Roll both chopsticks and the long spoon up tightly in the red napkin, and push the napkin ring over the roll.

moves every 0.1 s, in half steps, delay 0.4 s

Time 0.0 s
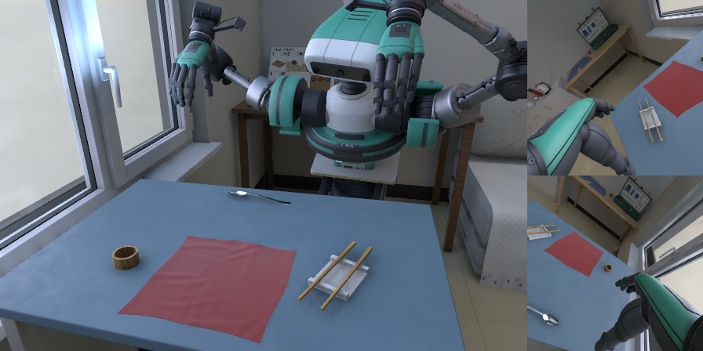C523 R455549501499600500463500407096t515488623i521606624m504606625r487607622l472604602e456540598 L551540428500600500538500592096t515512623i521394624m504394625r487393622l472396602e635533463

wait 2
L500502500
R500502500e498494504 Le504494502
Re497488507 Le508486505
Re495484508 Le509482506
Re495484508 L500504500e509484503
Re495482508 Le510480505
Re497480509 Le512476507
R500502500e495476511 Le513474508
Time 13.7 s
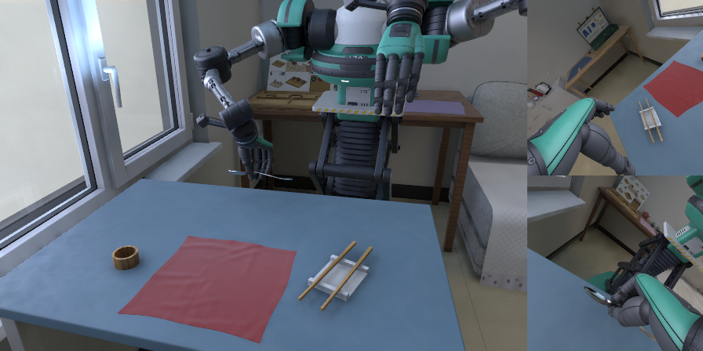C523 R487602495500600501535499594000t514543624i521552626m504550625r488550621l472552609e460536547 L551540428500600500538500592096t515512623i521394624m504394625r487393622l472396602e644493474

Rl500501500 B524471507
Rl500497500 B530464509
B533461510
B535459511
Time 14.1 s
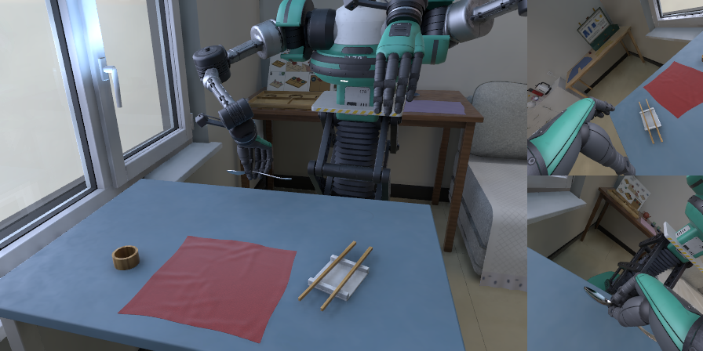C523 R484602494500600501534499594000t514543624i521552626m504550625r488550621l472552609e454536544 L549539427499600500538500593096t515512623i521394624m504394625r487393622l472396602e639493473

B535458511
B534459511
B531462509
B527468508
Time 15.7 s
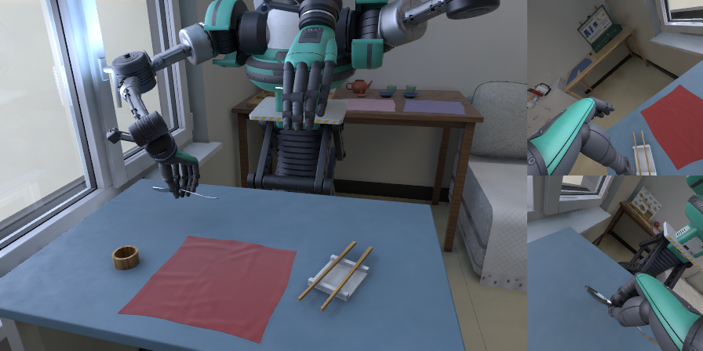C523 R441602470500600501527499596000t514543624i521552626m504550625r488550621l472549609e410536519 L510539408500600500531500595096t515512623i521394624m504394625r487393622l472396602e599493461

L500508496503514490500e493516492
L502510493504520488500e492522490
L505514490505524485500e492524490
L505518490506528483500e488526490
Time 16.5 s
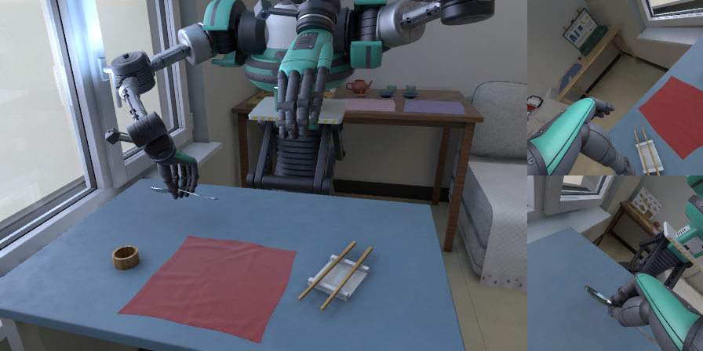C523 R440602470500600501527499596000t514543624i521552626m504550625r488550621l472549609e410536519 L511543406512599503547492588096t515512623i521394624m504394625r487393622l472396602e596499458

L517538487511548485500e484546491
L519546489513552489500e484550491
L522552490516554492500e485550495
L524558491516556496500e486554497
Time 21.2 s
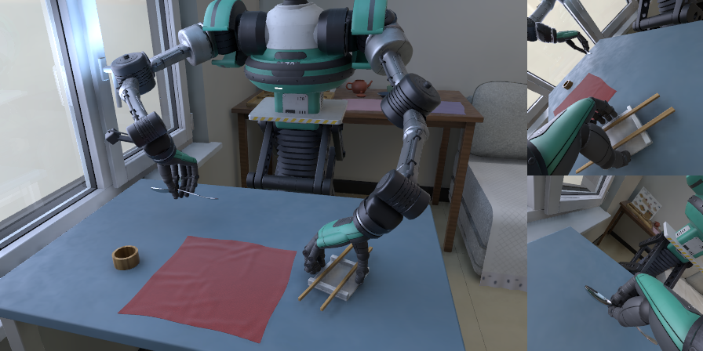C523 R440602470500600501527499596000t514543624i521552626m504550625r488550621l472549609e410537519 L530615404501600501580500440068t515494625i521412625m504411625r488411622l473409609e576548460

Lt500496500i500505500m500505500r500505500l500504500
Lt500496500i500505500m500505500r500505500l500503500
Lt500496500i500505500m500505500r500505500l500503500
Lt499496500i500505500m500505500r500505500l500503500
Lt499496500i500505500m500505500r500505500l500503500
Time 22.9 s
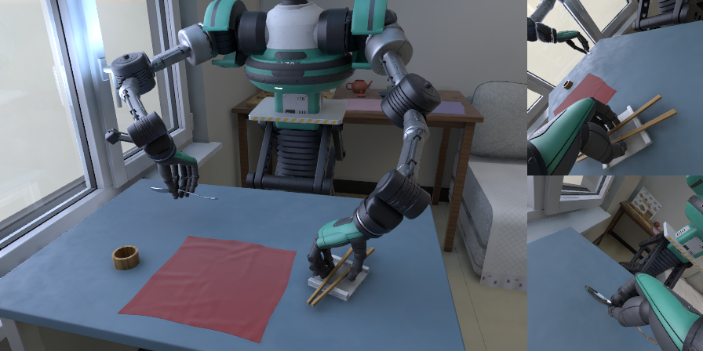C523 R440602470500600501527499596000t514543624i521552626m504550625r488550621l472549609e410537519 L530615404501600501580500440025t515476625i521435626m504435625r488435622l473427610e576548460

Lt500495500i500506500m500505500r500505500l500505500
Lt500494500i500506500m500505500r500505500l500506500
Lt500499500i500504500m500505500r500505500l500506500
Lt500496499i500503499m500501500r500501500l500507500
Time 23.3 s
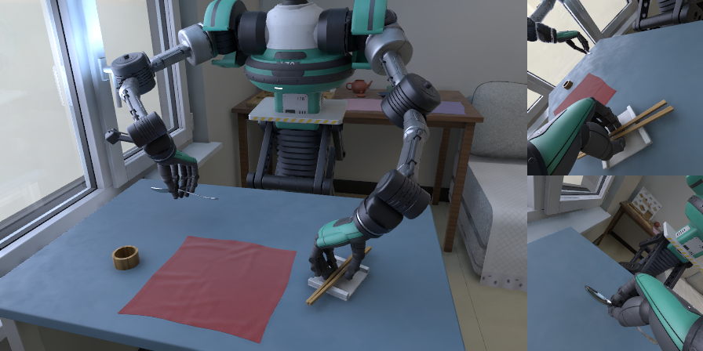C523 R440602470500600501527499596000t514543624i521552626m504550625r488550621l472549609e410537519 L530615404501600501580500440013t515470625i521442626m504441625r488441622l473432610e576548460

Lt500491497i500504498m500500499r500501499l500511500
Lt501487496i500505498m500500499r500501499
Lm500501499l500507499
Lt500489497i499508497m500503499
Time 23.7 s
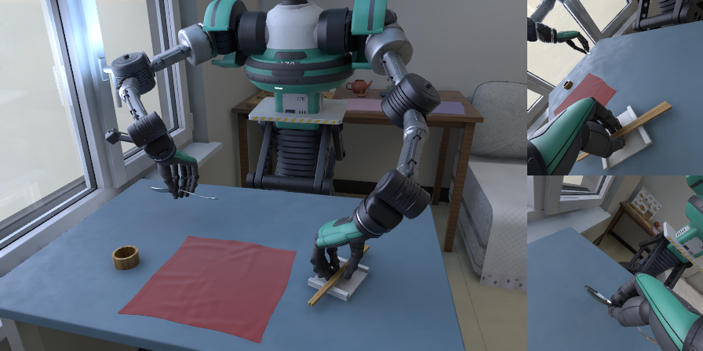C523 R440602470500600501527499596000t514543624i521552626m504550625r488550621l472549609e410537519 L530615404501600501580500440009t515470625i521446626m504445626r488445622l472439610e576548460

hold
L500496500
L500476500
L502452499
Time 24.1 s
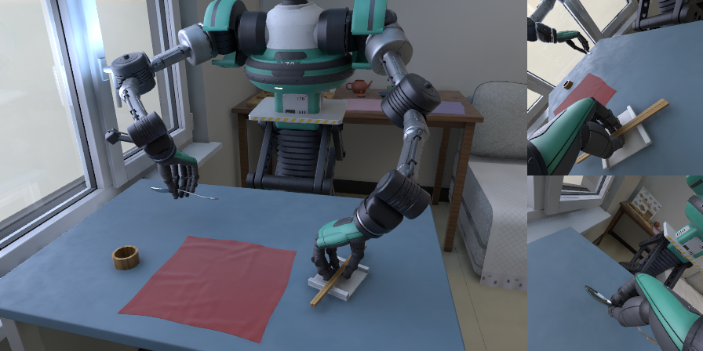C523 R440602470500600501527499596000t514543624i521552626m504550625r488550621l472549609e410537519 L530615404501600501580500440008t516467624i521444626m504444625r487444622l472449609e576548460

L503442501
L501446502
L498466501
hold
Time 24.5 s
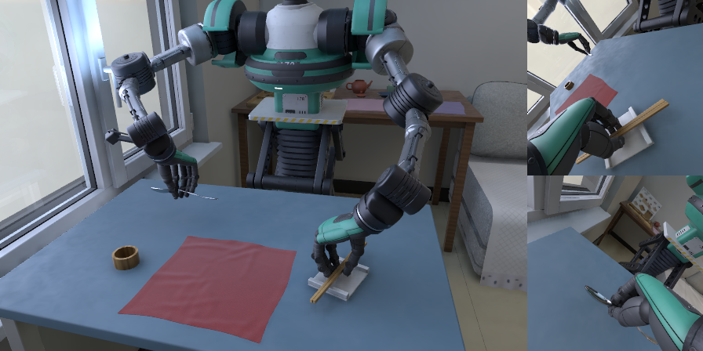C523 R440602470500600501527499596000t514543624i521552626m504550625r488550621l472549609e410537519 L530610404501600501580500440008t515467625i521445626m504445625r487445622l472449609e579547460

hold
hold
hold
R500498496500524500500 L481500507498480501500
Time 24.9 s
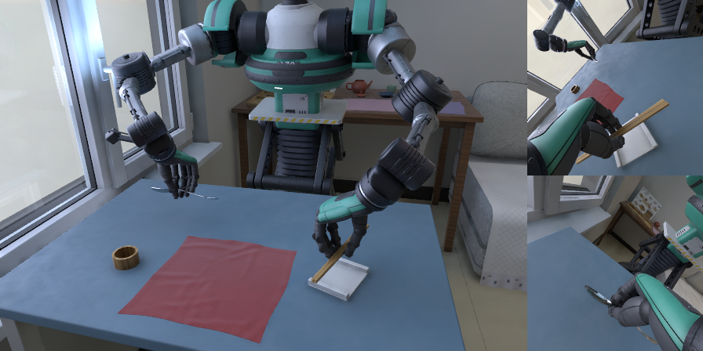C523 R440602470500600501527499596000t514543624i521552626m504550625r488550621l472549609e410537519 L530602404501600501580500440008t515467625i521445626m504445625r487445622l472449609e581546460

R498498490500548500500 L459502511498462501500
R496498489500558500500 L452504514500454500500
R496498489500560500500e485498523 L450504515500454500500
R496498489500558500500e484496525 L450504515500454500500e525518516
R496498489500558500500e483498528 L451504512500454500500
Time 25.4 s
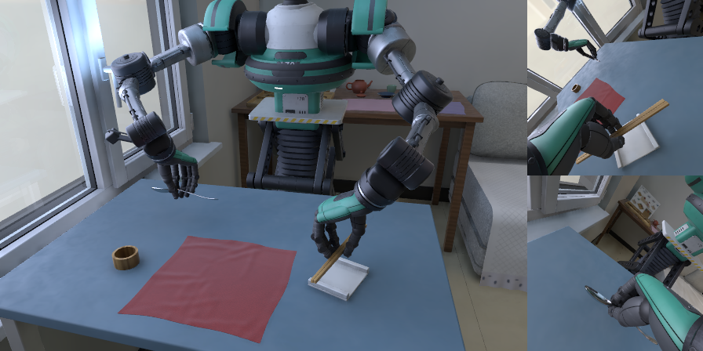C523 R440602469500600501539499592000t514543624i521552626m504550625r488550621l472549609e409537521 L527603405501600501585500448008t515467625i521445626m504445625r487445622l472449609e585549462

R498498490500558500500 L452504514498454501500
R498498488498558501500 L452504514498454501500
R496498489498558501500 L452502514500454500500
R496498489500558500500 L450502515500454500500
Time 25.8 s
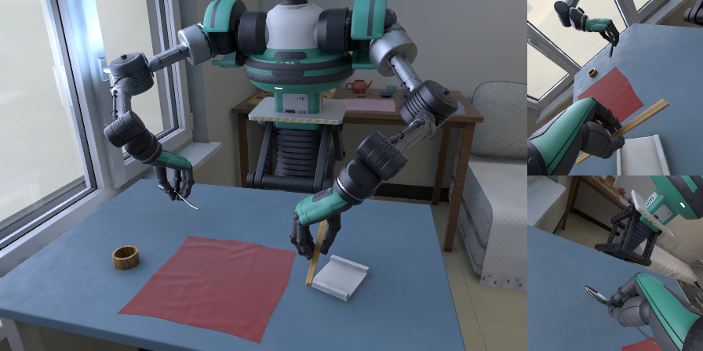C523 R440602467501600501575499567000t514543624i521552626m504550625r488550621l472549609e406537526 L516603408501600501598499480008t515467625i521445626m504445625r487445622l472449609e589553466

R498498490500558500500 L450504515500454500500
R498498490500558500500 L451504512497452499500
R498498490500558500500e484486538 L452504514497452499500
R498498488500556500500 L452502514500454500500
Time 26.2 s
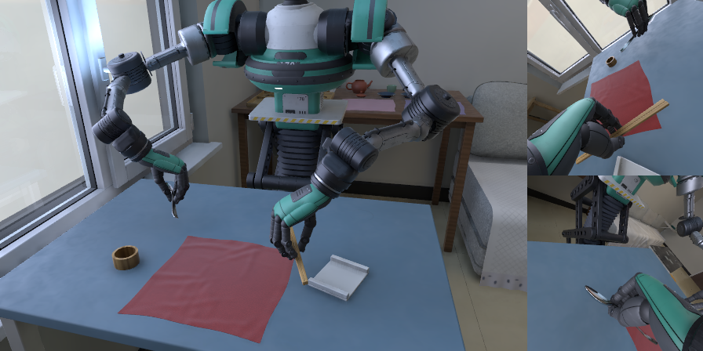C523 R439602464500600501596500528000t514543624i521552626m504550625r488550621l472549609e402537533 L505604411501600501599499514008t515467625i521445626m504445625r487445622l472449609e590557468

R498498488500556500500 L452502514500454500500t499490498
R498500490500558500500 L452504514500454500500t499490498
R498498488498558501500 L451504512498454501500t499489497
R498498488500558500500 L451504512497454499500t500489497i500507498
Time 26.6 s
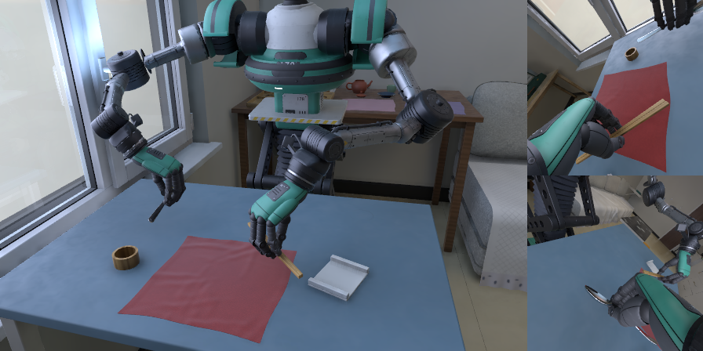C523 R438602461500600501599500485000t514543624i521552626m504550625r488550621l472549609e399535542 L495605414501600501588499547008t515467625i521445626m504445625r487445622l472449609e586560470

R498498490500558500500 L452504514499452498500
R496498491500558500500 L452504514499452498500
R498498490500558500500 L456506512498456501500
R498498488500558500500 L463508510498460501500
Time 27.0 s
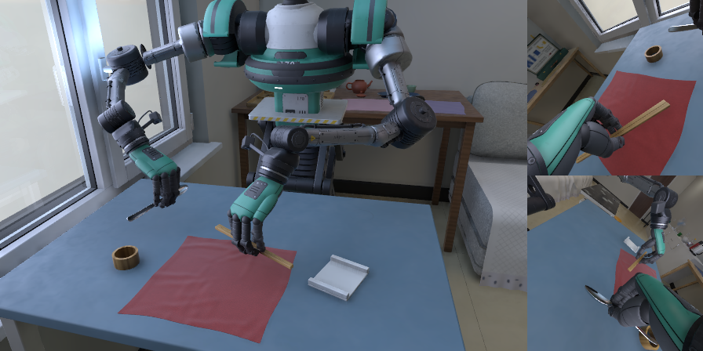C523 R438602459500600501583501444000t514543624i521552626m504550625r488550621l472549609e397533549 L484606417500600501567499574008t515468625i521445626m504445625r487445622l472449609e575564471

R500496487500558500500 L475520507499474498500
R498498490500558500500 L487530505
R498498488500558500500e502504493 L496536501
R498500488500560500500 L500534500
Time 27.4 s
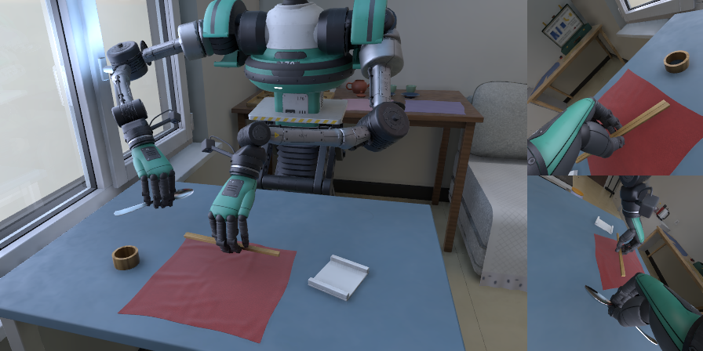C523 R437602456500600501552501414000t514543624i521552626m504550625r488550621l472549609e396531552 L474607419500600501538499592008t515468625i521445626m504445625r487445622l472449609e561566474

R497498486501560502500 L500520500i499508497
R498498488501554502500
R499498492500534500500 L501500502
hold
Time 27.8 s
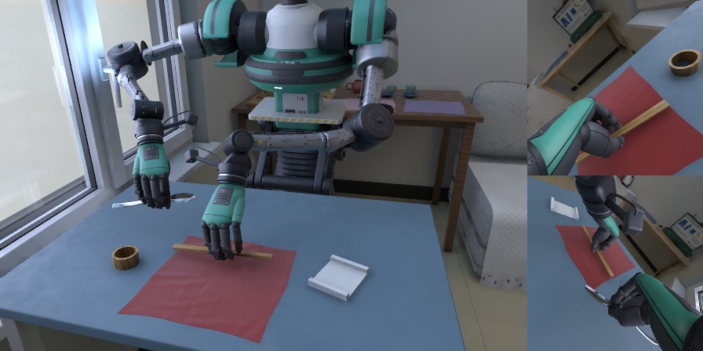C523 R436601454500600501511501401000t514543624i521552626m504550625r488550621l472549609e397532551 L471614420501600501531498595008t515468625i521445626m504445625r487445622l472449609e558567476

R500500500500502500500 Lt501489497
hold
L502500499
L506504498500496500500
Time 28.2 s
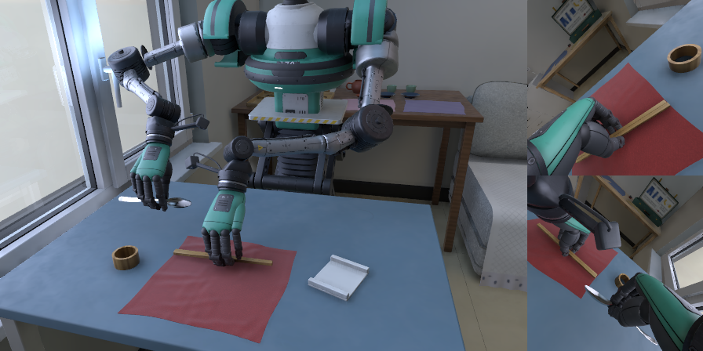C523 R436601452500600501479501402000t514543624i521552626m504550625r488550621l472549609e398535548 L471616420501600501531499595008t515468625i521445626m504445625r487445622l472449609e558567477

L507506497500492500500
L508506499t501488497m500503499l500501500
hold
hold
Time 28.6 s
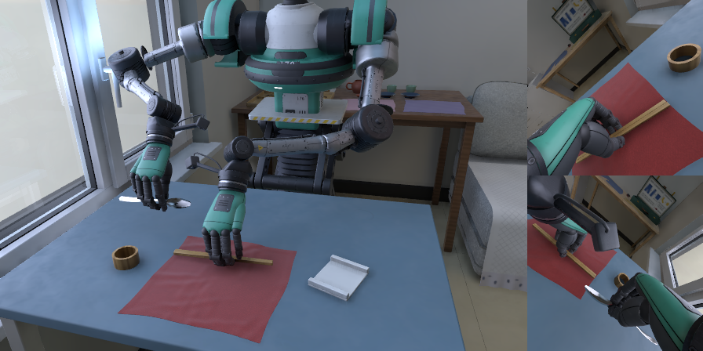C523 R436601452500600501478501402000t514543624i521552626m504550625r488550621l472549609e398536548 L472616420501600501531499595008t515468625i521445626m504445625r487445622l472449609e558567477

hold
L500500500500500500500m500503499
hold
hold
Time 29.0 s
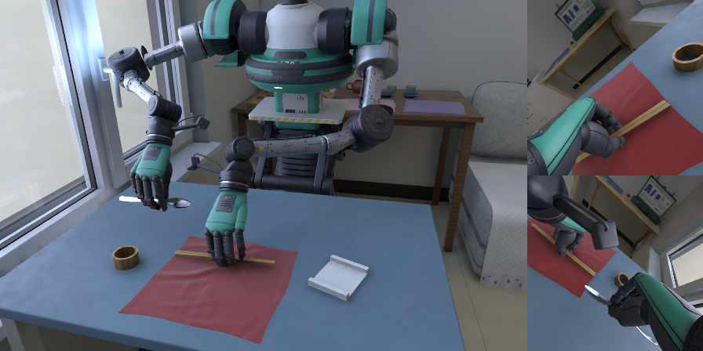C523 R436601452500600501479501402000t514543624i521552626m504550625r488550621l472549609e398536548 L472616420500600501528499596007t515468625i521446626m504445625r487445622l472450609e558567477

hold
hold
hold
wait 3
Lt500492497i500503499m500499499r500498500l499496501
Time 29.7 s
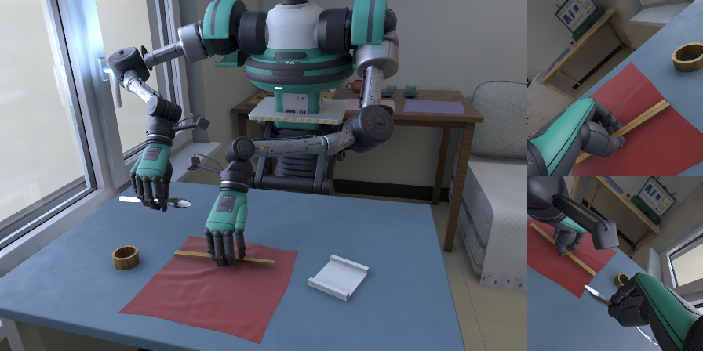C523 R436601452500600501479501402000t514543624i521552626m504550625r488550621l472549609e398536548 L472616420500600501528499596007t515468625i521446626m504445626r487445622l472450609e558567477

Lt500498499i500495500m500494500r500495500l499490501
L500500500t500503499i500488500m500491500l500486501
Li500488500m500491500r500491500l500488500
Lt500504500i500491499m500495500
Lt500502500i500495499r500495500l501496499
Li500497499
L500494500i500501500
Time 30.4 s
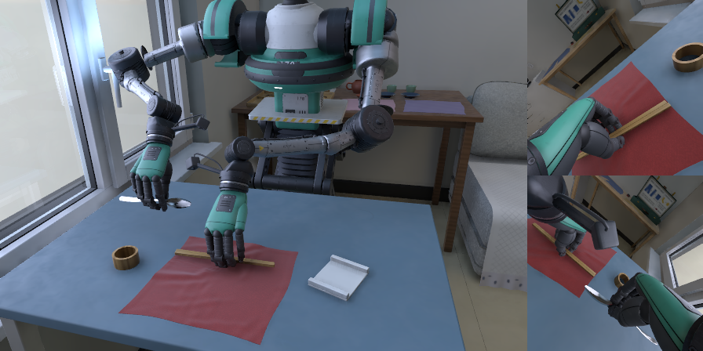C523 R436601452500600501479501402000t514543624i521552626m504550625r488550621l472549609e398536548 L472616420500600501528499596014t515468624i521439626m504438625r487441622l471439610e558567477

L503472501i500502501
L513454500t500498500i500498501r500502500l500501500
L537460495t500499500i500498500r500501500
L563476491t500501500i500499500m500499500r500499500l500499500
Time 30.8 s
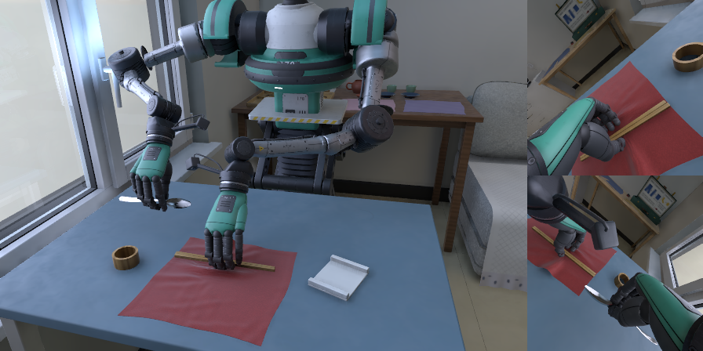C523 R436601452500600501479501402000t514543624i521552626m504550625r488550621l472549609e398536548 L472616420500600501528499596022t515471624i521432625m504435625r487434622l472433609e558567477

L585490487t500503500i500501500m500498500r500497500l500497500
R506500498 L597496485502502499500t500504500m500497500r500496500l500496500
R516500485 L601498485e591498502
R529502470 L601498485t500502500i500499500m500498500r500498500l500497500
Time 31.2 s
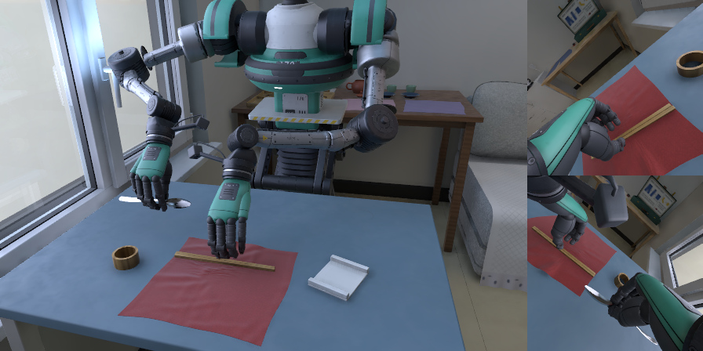C523 R436601452500600501479501402000t514543624i521552626m504550625r488550621l472549609e398535548 L478608419500600501528499596022t515470624i521432625m504435625r487436622l472434609e566568476

R546502453 L601498485
R557502442 L601500485t500502500i500498500m500498500r500498500l500498500
R562502436 L601500485500502500500i500498500
R562504436 L601498485t500503500i500497500m500498500r500498500l500498500
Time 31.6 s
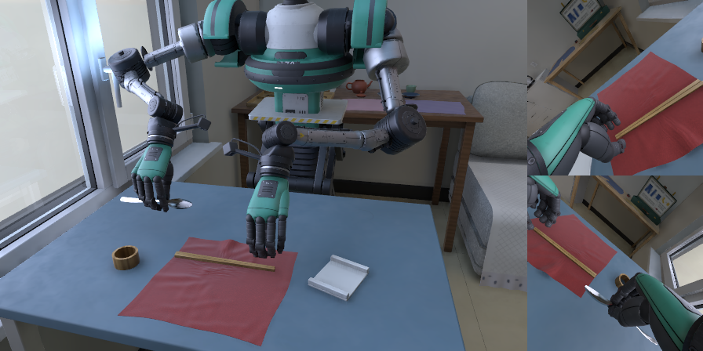C523 R438601450500600501479501402000t514543624i521552626m504550625r488550621l472549609e399538544 L499607416500600501529499596026t515474624i521433625m504432625r487432622l472430609e585568477

R562504436e547516427 L599498486502502499500i500498500e580468519
R562502436 L589498488r500499500e568464517
R561502436 L554498490
R560504439 L518500497
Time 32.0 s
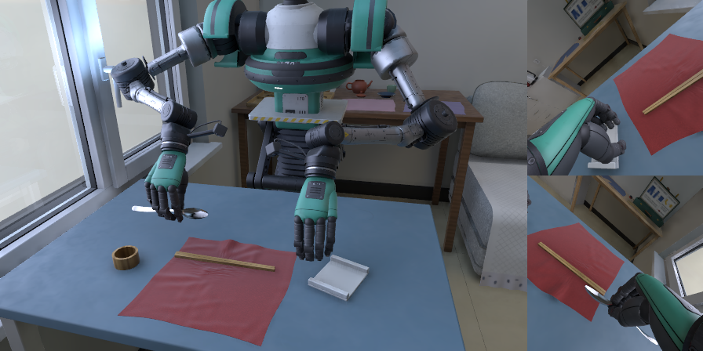C523 R450602437500600501479501402000t514543624i521552626m504550625r488550621l472549609e407544529 L521607413500600501529499596030t515476624i521431626m504430625r487430622l472428609e603565481

R555506443
R547506448
R533516464
R518526480
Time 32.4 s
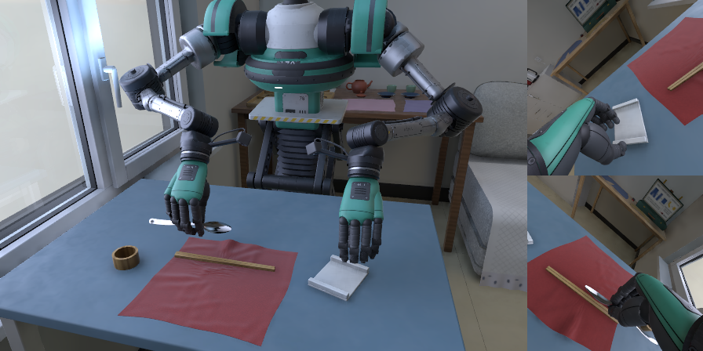C523 R464603423500600501479501402000t514543624i521552626m504550625r488550621l472549609e420547514 L536607411500600502530498595033t515477624i521429626m504429625r487429622l472427609e612560484

R509534495
R502534499
R500536500
R498532501
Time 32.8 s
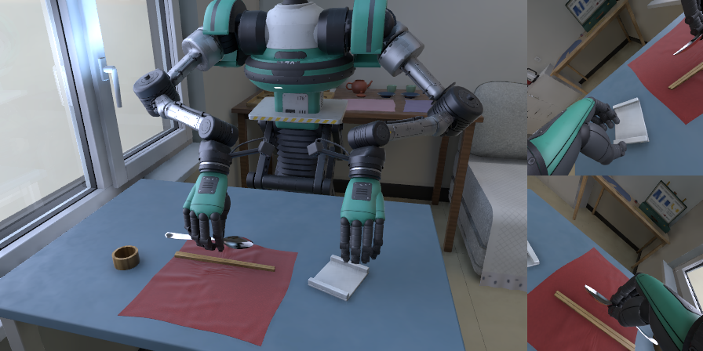C523 R473606413500600501479501402000t514543624i521552626m504550625r488550621l472549609e429549507 L536607410501600502530498595033t515477624i521429626m504429625r487429622l472427609e612560484

R501518502
hold
hold
hold
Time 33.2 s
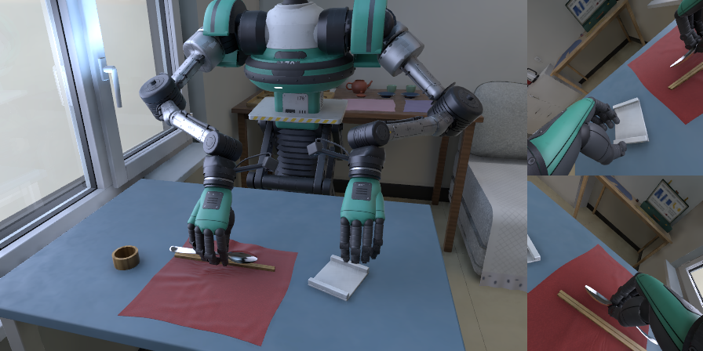C523 R473614413500600501479501402000t514543624i521552626m504550625r488550621l472549609e431551507 L536607411501600502530498595033t515477624i521429626m504429625r487429622l472427609e612560484

hold
hold
hold
L498500501
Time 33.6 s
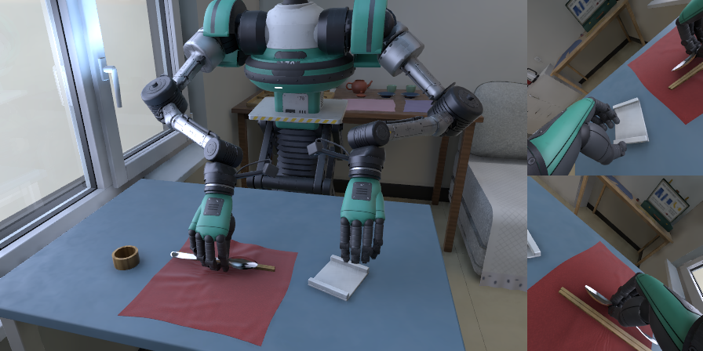C523 R474615413500600501479501402000t514543624i521552626m504550625r488550621l472549609e432552507 L536607411501600502530498595033t515477624i521429626m504429625r487429622l472427609e612560484

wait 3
R506498498e502494493
R511498496
R509498496
hold
hold
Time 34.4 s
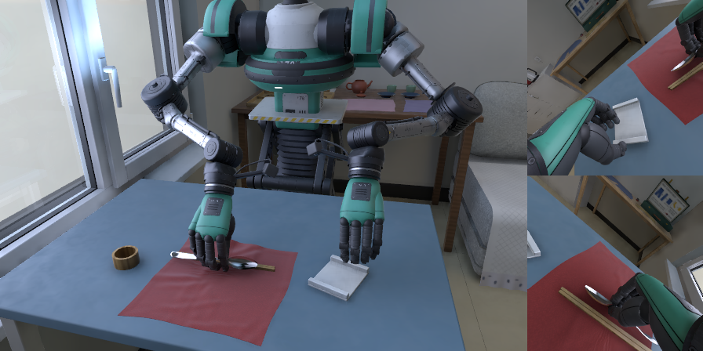C523 R474615413500600501479501402000t514543624i521552626m504550625r488550621l472549609e432551507 L535607411501600502530498595033t515477624i521429626m504429625r487429622l472427609e612560484

hold
Rt501506498i500496498m500499500r500501500l500501500
Rt501499499i500502499m500505500r499506501l499506500
Rt501490500i500509499m500510500r500509500l499515501
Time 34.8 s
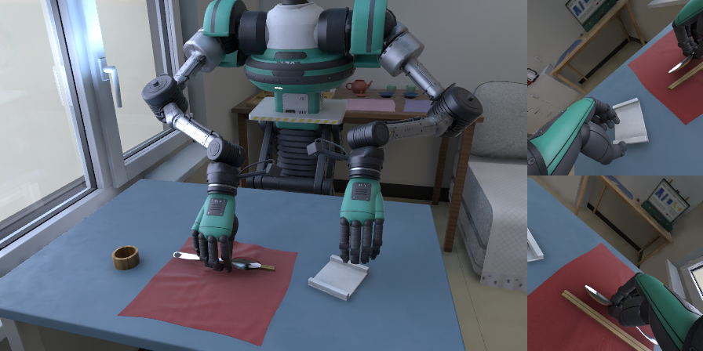C523 R475615412500600501479501402000t514543624i521552626m504550625r488550621l472549609e432551506 L535607411501600502530498595033t515477624i521429626m504429625r487429622l472427609e612560484

Rt501487501i500512501r500509500l501511500
Rt500489501i500509501m500509501r500509500l501510500
Ri500504500l501505499
Rt500498500
Rm500501500
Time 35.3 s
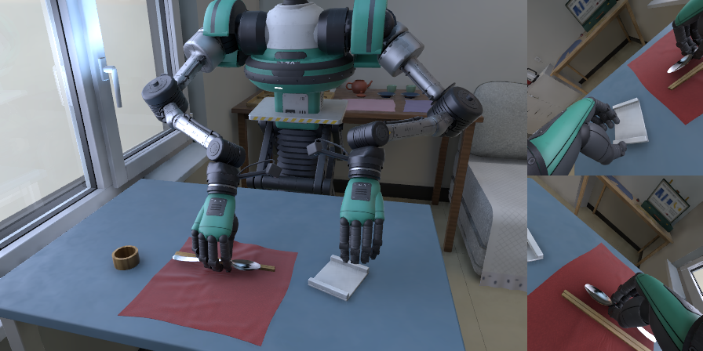C523 R475615412500600501479501402003t515539624i521557625m504557625r488557621l471558610e432551506 L536607411501600502530498595033t515477624i521429626m504429625r487429622l472427609e612560484

hold
hold
R501486502
R501462502
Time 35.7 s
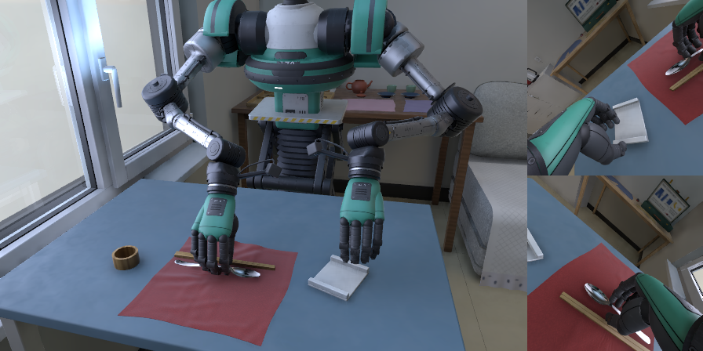C523 R475615412500600501479501402017t515531624i521563625m504563626r487564622l472565609e432551506 L535607411501600502530498595033t515477624i521429626m504429625r487429622l472427609e612560484

R492452512t500498500i500502500m500502500r500501500l500502500
R475464531500502500500
R460482552502506499500t500496500i500504500m500504500r500504500l500504500 L485500506
R448496567502508499500r500503500e440494550 L460500517
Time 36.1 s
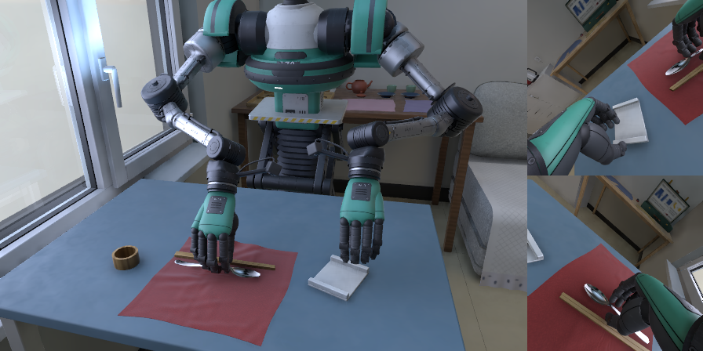C523 R475612412500600501479501402018t515531624i521563625m504563625r487564622l472566609e431550506 L535607411501600502530498595033t515477624i521429626m504429625r487429622l472427609e612560484

R443502575502506499500t500496500i500504500m500504500r500505500l500504500 L435500527
R440504578502506499500t500497500 L421500534
R448508571500506500500t500496500i500503500m500503500r500504500l500503500 L415500536
R457514557500506500500r500502500 L415500536
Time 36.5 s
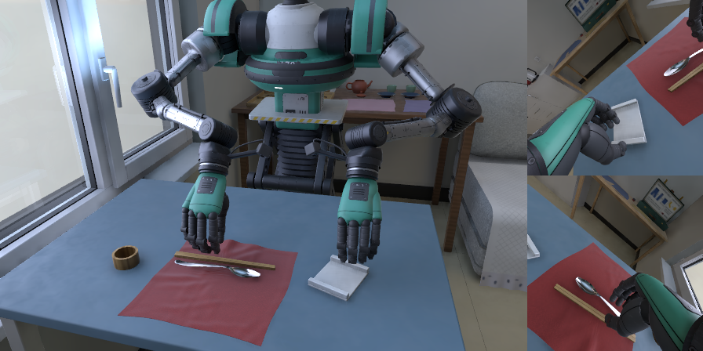C523 R467607422500600501475501403024t515527625i521567625m504567625r487567622l472569609e421549514 L532607412500600502530498595033t515477624i521429626m504429625r487429622l472427609e610561483

R472526540i500502500 L426504530
R489538521m500501500 L443512524
R498536507 L464524518
R503518501 L487538511
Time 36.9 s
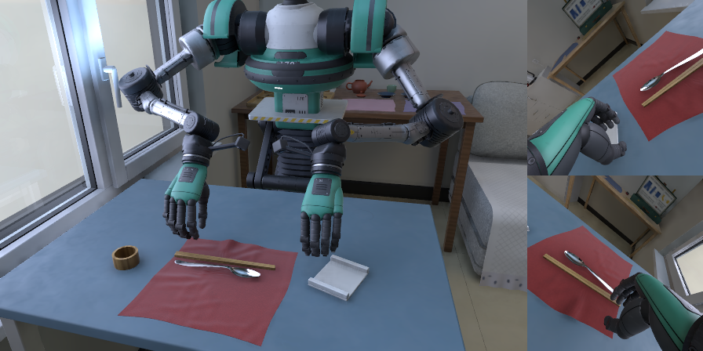C523 R456608437500600500471500404032t515523624i521570625m504570625r487571622l472572609e410548528 L514607420501600502530498595033t515477624i521429626m504429625r487429622l472427609e597567481

L498534507
L501516502
hold
R498500501 L500500500
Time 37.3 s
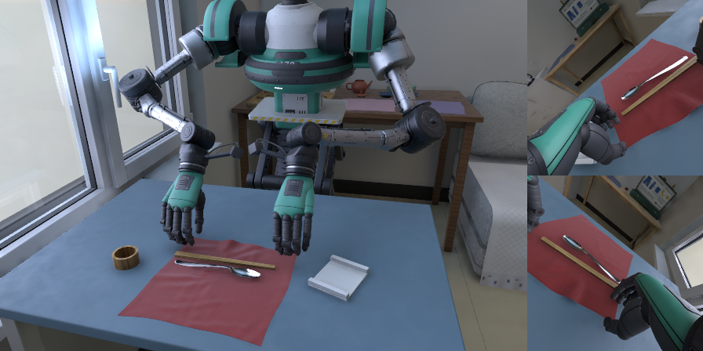C523 R454615440501600501470501404033t515523624i521571625m504571625r487571622l472573609e410550530 L505612424501600502530498595033t515477624i521429626m504429625r487429622l472427609e591571482

hold
R499500498t500503500m500499500r500499500l500499500 L499500498t500497500i500502500m500501500r500501500l500501500
R500502494t501507499i500498500m500498500 L498500494t501493499i500504499m500502499
R501502491t500502500i500500501m500499500 L496500495t500498500i500502500m500501500
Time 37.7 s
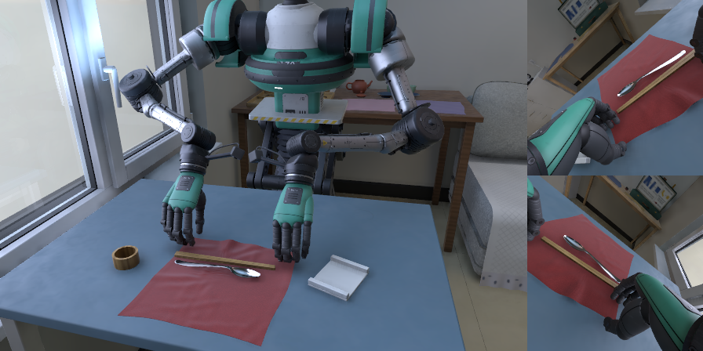C523 R455615440501600501470501404033t515523624i521571625m504571625r487571622l472573609e410550530 L505615424501600502530498595033t515477624i521429626m504429625r487429622l472427609e591571483

Rt500499500i500498500m500499500 L499500496t500501500r500501500
Ri500499500 Li500499500
Li500499500
hold
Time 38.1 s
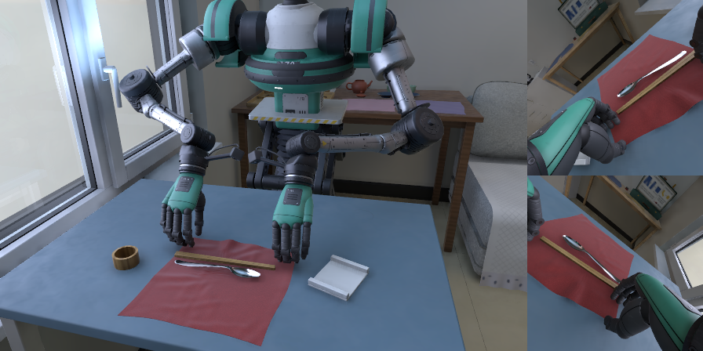C523 R455615439501600501470501404028t515527624i521570625m504570625r487570622l472572609e410550529 L505615423500600502530498595026t516473624i521432625m504431625r487429622l472428609e590571482

R500502500 L500502500
R500506500 L500506500
R501508502 L501510502
R501508502 L501510502
R501510502 L501510502
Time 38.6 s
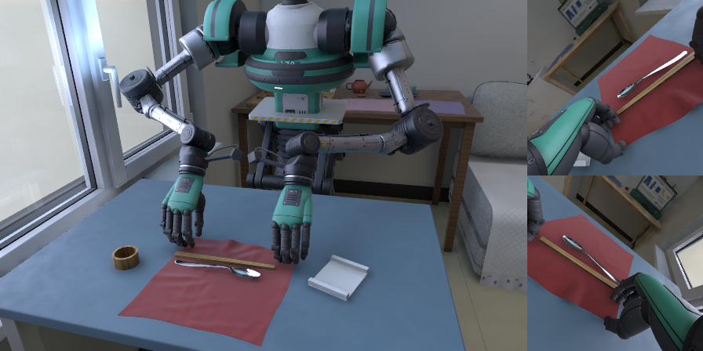C523 R454615439500600501470501404030t515524624i521569625m504569625r487570622l472572609e410550529 L505615423501600502530498595030t515476624i521431625m504430625r487430622l472428609e590571482

R501510502 L501512502
R501510502 Lm501500500
hold
hold
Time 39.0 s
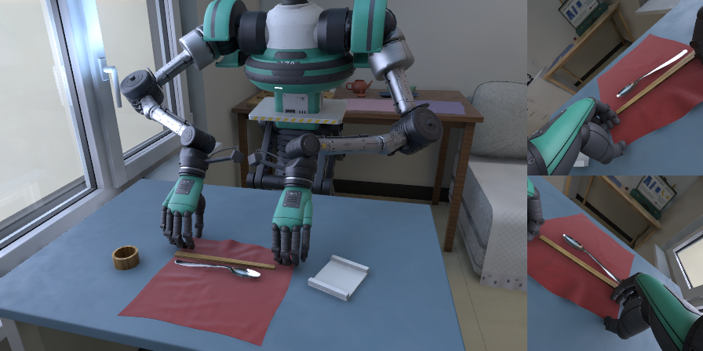C523 R454616439500600500470500404030t515524624i521569625m504569625r487570622l472572609e411550529 L505616423500600501530499595030t515476624i521431625m504431625r487430622l472428609e590571483

Rm500501501 L501512502502500499500
R501512502504500500500 L501512502500500500500i500499501
Lm500499501
Ri500501500
hold
Rm501502501 L501512502m499499500
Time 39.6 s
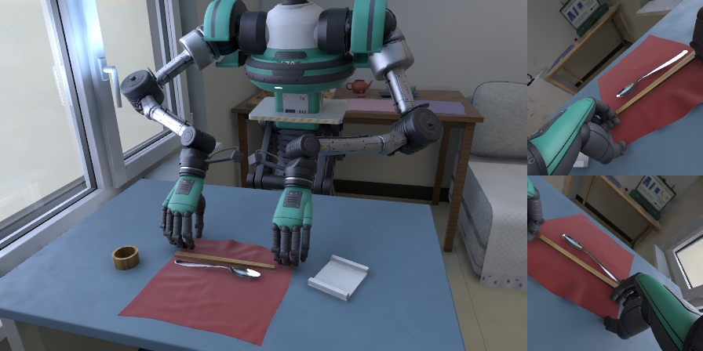C523 R454616439500600500470500405030t515524624i521569625m504569625r487570622l472572609e411550529 L505616423500600500530500595030t515476624i521431625m505431625r487430622l472428609e590571483

Li500498500
Rt500505500i500496501m500496501r500495500l500495500 Lt500496500i500505500m500505500r500505500l500505500
R501510502 L501510502m500505500
Rt500505500m500496500r500495500l501495500 Lr500505500l500505500
Rt500504500i500493500m500495500r500495500l501495500 Lt500496500i500506500m500505500r500505500l500505500
Rt500504500i500492499m500495500r500495500l500495500 Li500506500m500505500r500505500l500505500
Rt500504500i500492499m500495500r500495500l500495500 Lt500497500i500506500m500505500r500505500l500505500
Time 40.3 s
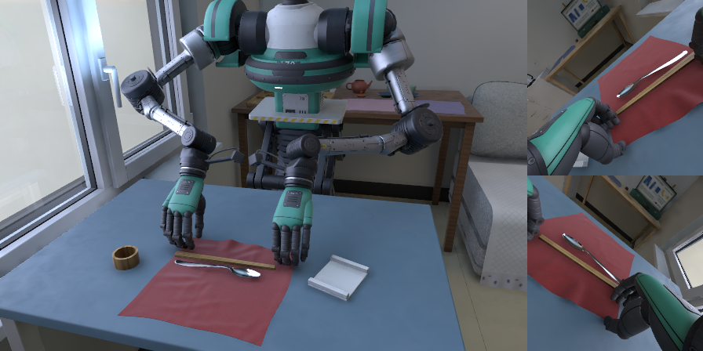C523 R454616439500600500470500405027t515526624i521568626m504568625r487568622l472570609e411550529 L505616423499600499530501595027t515475624i521432626m504433625r487432622l472430609e590572483

Rt500504500i500493499m500495500r500494500l500495500 Lt500496500i500506500m500505500r500506500l500505500
R499510503t500504500i500495500m500495500r500495500l500495500 Li500506500m500505500r500505500l500505500
Rt500505500i500495500m500495500r500494500l500495500 Lt500496500i500506500m500505500r500506500l500505500
Rt500505500i500495500m500495500r500494500l500495500 Lt500496500i500507499m500505500r500506500l500505500
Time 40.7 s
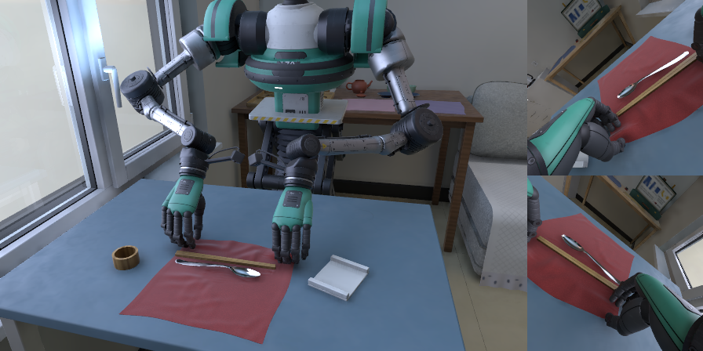C523 R455616438500600500470500405015t515531624i521562626m504561625r487562622l472563609e411551529 L505616423499600499530501595017t515470624i521438626m504439625r487439622l472436609e590572483

Rt500505500i500495500m500495500r500494500l500495500 Lt500496500i500507499m500505500r500506500l501505500
Rt500506500i500495500m500495500r500494500l500495500 Lt500496500i500506499m500505500r500506500l501505500
Rt500506499i500495499m500495500r500495500l500495500 Lt500496500i500505499m500505500r500505500l500505500
Rt500507500i500495499m500495500l501495500 Lt500495500i500504499m500505500l500505500
